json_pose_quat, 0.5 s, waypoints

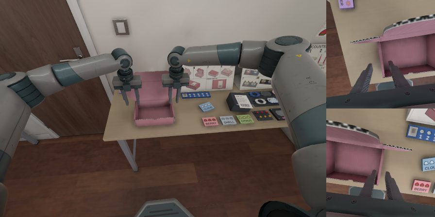R 655 -114 134, 0 0 -100, 1 -100 0, 28. L 659 116 136, 3 0 -100, 0 -100 0, 50. Base. Head -5 48. Camera 137 -7 657, 66 -6 -75, -9 -100 0
{"right": {"position": [0.655, -0.114, 0.134], "rotation": [0.001, -1.000, -0.003, -0.001], "gripper": 0.028}, "left": {"position": [0.659, 0.116, 0.136], "rotation": [0.001, 1.000, 0.000, 0.013], "gripper": 0.050}, "base": [0.000, 0.000, 0.000], "head": [-0.089, 0.839]}

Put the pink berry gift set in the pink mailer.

{"right": {"position": [0.609, -0.246, 0.128], "rotation": [0.002, -1.000, -0.003, -0.001], "gripper": 0.107}, "left": {"position": [0.638, 0.243, 0.145], "rotation": [-0.002, 0.992, -0.018, 0.121], "gripper": 0.062}}
